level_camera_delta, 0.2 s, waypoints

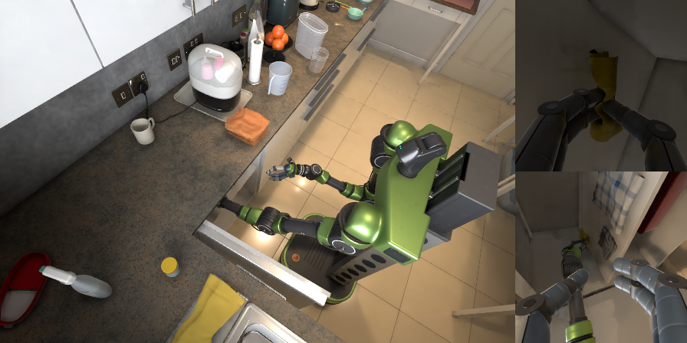R 174 1194 748, -90 43 -3, 43 90 2, 28, tips 0 -23 145, 12 22 146, -12 22 147. L -333 1310 668, -65 73 22, -69 -69 23, 0, tips 0 10 144, 12 -4 146, -12 -3 147. Base. Camera 1903, 7 84 54, 100 -9 0

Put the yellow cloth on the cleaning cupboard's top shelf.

R500500500500500500501t500500500i500500500 L510506495499501498500t500474485i500522487m500523487 B500500500
